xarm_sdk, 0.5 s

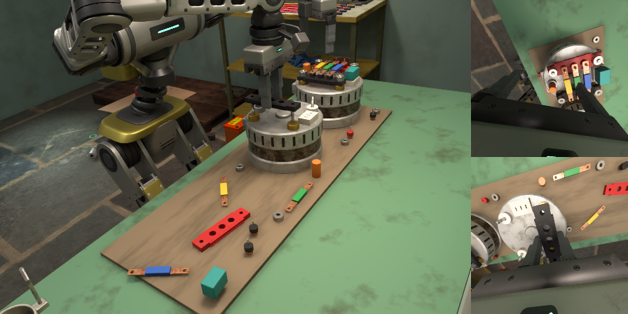R 455 -54 1010, 0 0 -100, 1 -100 0, 32. L 390 270 1032, 0 0 -100, 87 -48 0, 110. Base. Camera 890 -689 1338, -56 64 -52, 79 61 -10
right.set_servo_cartesian([455.2, -54.5, 1010.4, -179.9, -0.1, 0.8])
right.set_gripper_position(244)
left.set_servo_cartesian([390.2, 269.9, 1032.1, 179.9, 0.1, 61.0])
left.set_gripper_position(850)
base.move(0.0, 0.0, 0.0)

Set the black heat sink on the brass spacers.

right.set_servo_cartesian([453.9, -55.4, 982.1, -179.9, -0.1, 0.8])
right.set_gripper_position(183)
left.set_servo_cartesian([390.2, 270.0, 1032.0, 179.9, 0.1, 61.0])
